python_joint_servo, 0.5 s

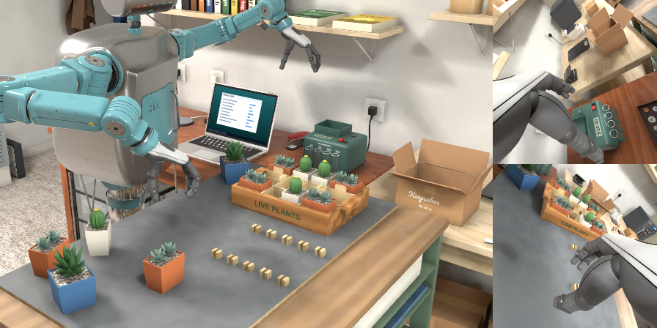R joints 76 101 -71 109 117 -57 -42, 388 -445 146, 0 0 -100, 73 68 0, 62, tips 15 9 125, 21 85 126, 4 85 126. L joints 93 82 -60 114 80 -82 32, 468 400 264, 0 0 -100, -100 0 0, 96, tips 15 12 123, 21 -106 124, 4 -106 125. Torso joints 299. Base. Camera 923 -1529 695, -29 88 -37, 95 32 1
right.servo_j([1.321, 1.758, -1.239, 1.901, 2.041, -0.995, -0.736])
right.gripper.move(0.062)
right.move_thumb(0.015, 0.009, 0.125)
right.move_index(0.021, 0.085, 0.126)
right.move_middle(0.004, 0.085, 0.126)
left.servo_j([1.618, 1.423, -1.051, 1.990, 1.393, -1.423, 0.550])
left.gripper.move(0.096)
left.move_thumb(0.015, 0.012, 0.123)
left.move_index(0.021, -0.106, 0.124)
left.move_middle(0.004, -0.106, 0.125)
torso.move(0.299)
base.move(0.000, 0.000, 0.000)

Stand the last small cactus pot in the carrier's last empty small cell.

right.servo_j([1.321, 1.758, -1.239, 1.900, 2.042, -0.995, -0.737])
right.move_thumb(0.015, 0.008, 0.125)
right.move_index(0.021, 0.086, 0.126)
left.servo_j([1.618, 1.423, -1.051, 1.992, 1.392, -1.424, 0.551])
base.move(0.010, 0.018, -0.254)
